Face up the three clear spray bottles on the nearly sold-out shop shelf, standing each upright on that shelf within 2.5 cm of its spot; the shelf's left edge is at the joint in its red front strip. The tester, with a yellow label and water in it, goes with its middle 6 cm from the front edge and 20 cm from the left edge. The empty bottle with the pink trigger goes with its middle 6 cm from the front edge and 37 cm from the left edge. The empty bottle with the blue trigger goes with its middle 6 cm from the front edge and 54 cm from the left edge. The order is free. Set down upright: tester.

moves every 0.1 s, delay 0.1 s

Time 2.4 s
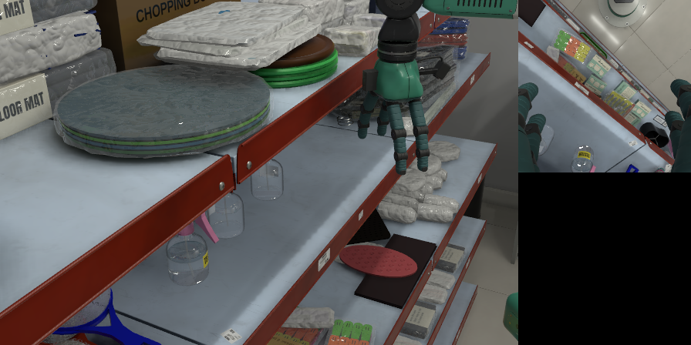C526 R547608488500600500526500403126t518426647i518574647m482574647r482426647e619556467

hold
R500502500
R500507500e500507500
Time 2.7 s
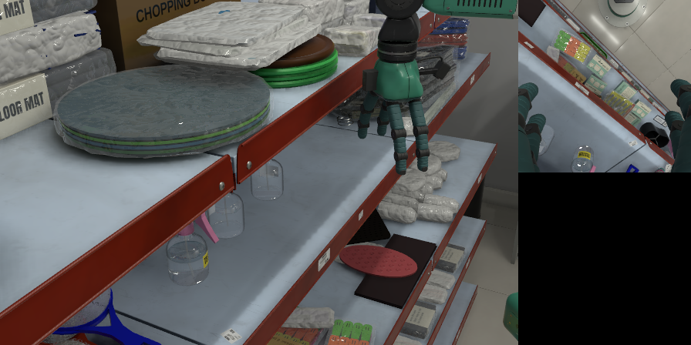C526 R547608488500600500526500403126t518426647i518574647m482574647r482426647e619556467

R500514500e500515500
R500520500e500521500
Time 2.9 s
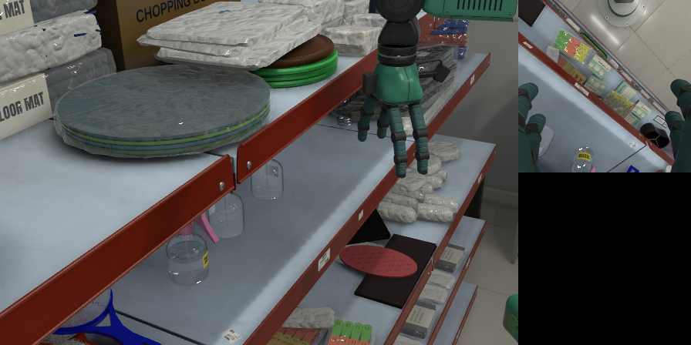C526 R547610488500600500526500403126t518426647i518574647m482574647r482426647e619557467

R500525500e500522500
R500526500e501522500
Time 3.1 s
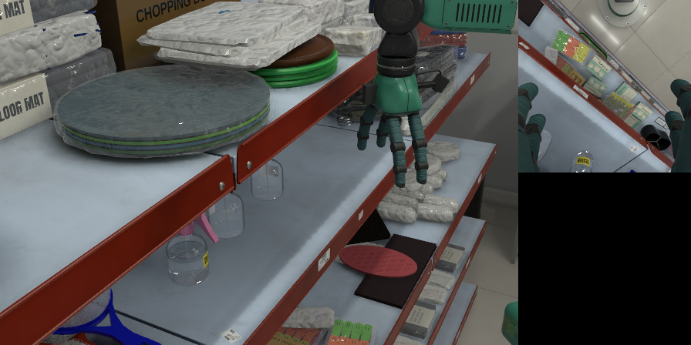C526 R547616488500600500526500403126t518426647i518574647m482574647r482426647e619564467

R500525500e500521500
R500522500e500521500
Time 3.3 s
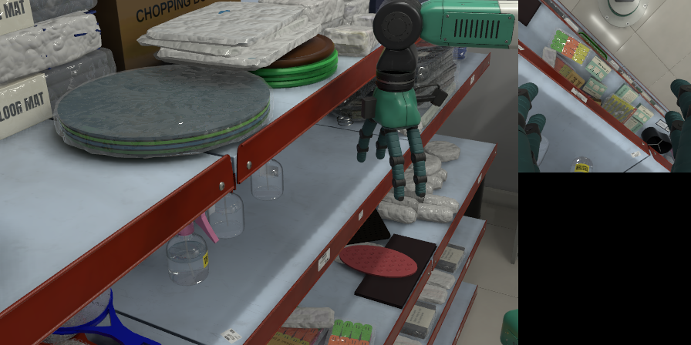C526 R547622488500600500526500403126t518426647i518574647m482574647r482426647e620568467

R500521500e500521500
R500521500e500521500
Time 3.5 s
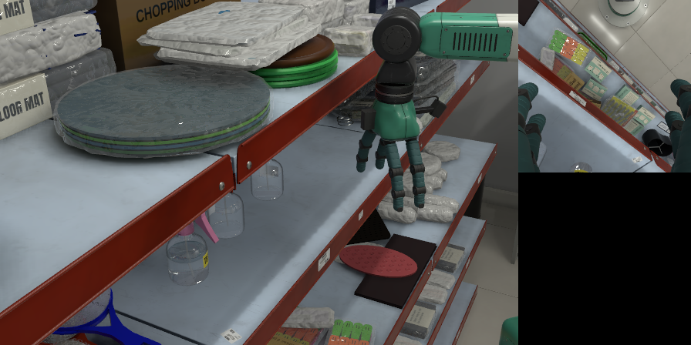C526 R547626488500600500526500403126t518426647i518574647m482574647r482426647e620573467

R500520500e500521500
R500520500e500521500
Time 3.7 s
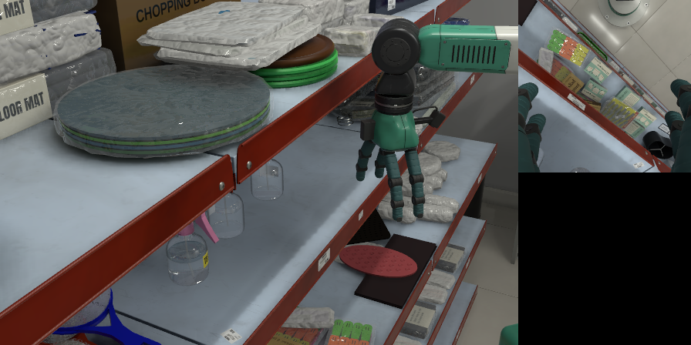C526 R547630488500600500526500403126t518426647i518574647m482574647r482426647e620575467

R500519500e500521500
R500520500e500521500
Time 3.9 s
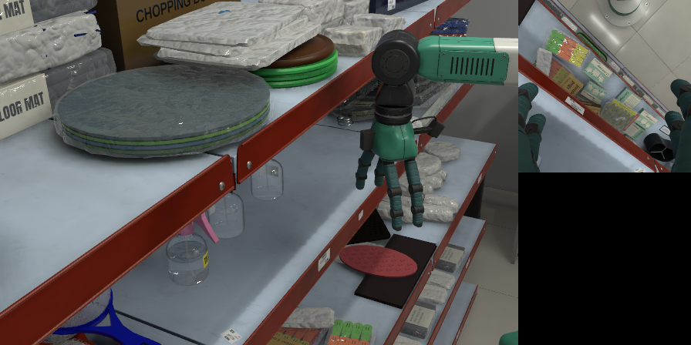C526 R547634488500600500526500403126t518426647i518574647m482574647r482426647e620580467

R500521500e500521500
R500519500e500521500
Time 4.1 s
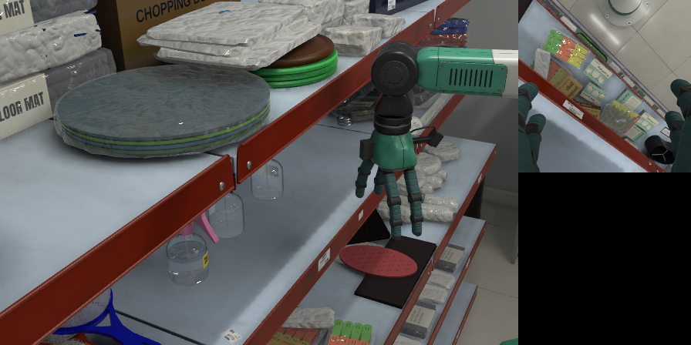C526 R547638488500600500526500403126t518426647i518574647m482574647r482426647e620584467

R500514500e499520500
R500507500e499512500
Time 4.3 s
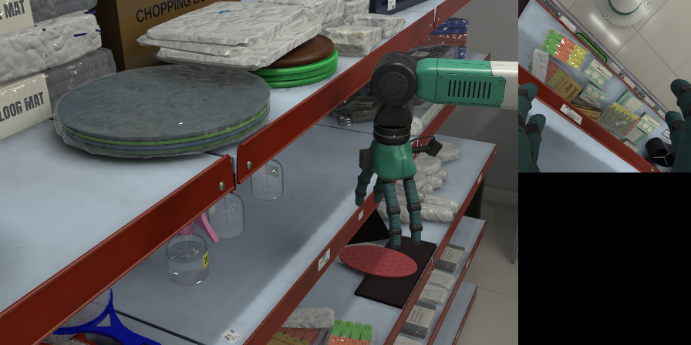C526 R547642488500600500526500403126t518426647i518574647m482574647r482426647e620589467

hold
hold
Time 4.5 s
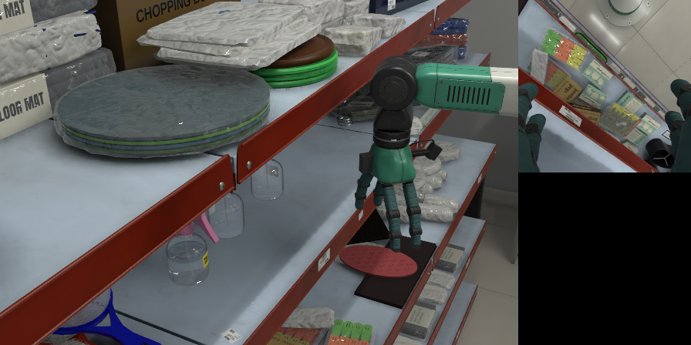C526 R547643488500600500526500403126t518426647i518574647m482574647r482426647e619592467

hold
hold
hold
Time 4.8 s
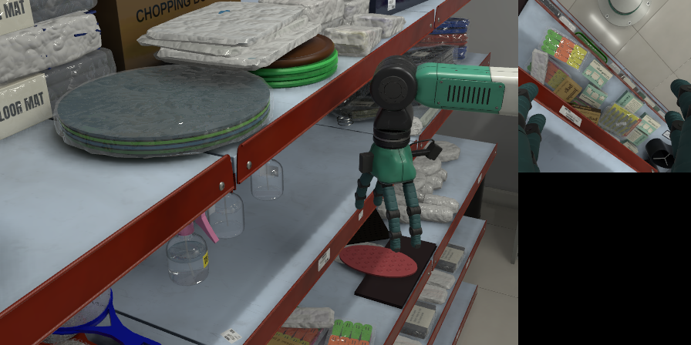C526 R547643488500600500526500403126t518426647i518574647m482574647r482426647e619592467

R499500499
R496501497499501502500
R491503495499503503500
